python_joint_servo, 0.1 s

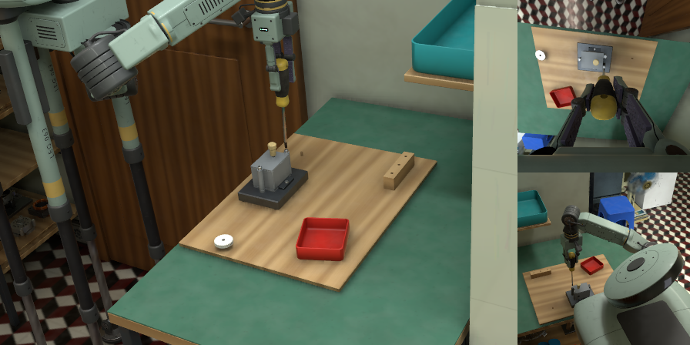R joints 52 113 -65 102 -61 108 -126, 648 38 265, 0 0 -100, -10 100 0, 31. Torso joints 610. Base. Camera 1503 -1283 1008, -49 70 -52, 85 52 -11
arm.servo_j([0.909, 1.976, -1.128, 1.777, -1.062, 1.883, -2.196])
arm.gripper.move(0.031)
torso.move(0.610)
base.move(0.000, 0.000, 0.000)

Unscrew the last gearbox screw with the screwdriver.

arm.servo_j([0.952, 2.054, -1.178, 1.775, -1.003, 1.814, -1.714])
arm.gripper.move(0.000)
